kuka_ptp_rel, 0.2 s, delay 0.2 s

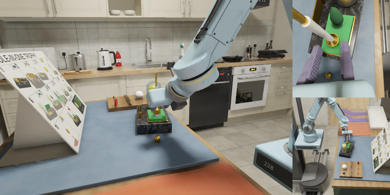R joints 7 23 -1 127 -93 57 -55, 464 -199 97, 9 -76 -65, -99 -12 0, 35. Torso joints 493. Base. Camera 669 316 279, -26 -93 -27, -96 28 -4

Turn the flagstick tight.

PTP_REL {A1 0.45, A2 0.93, A3 -0.35, A4 -0.43, A5 -0.78, A6 -0.70, A7 0.81}
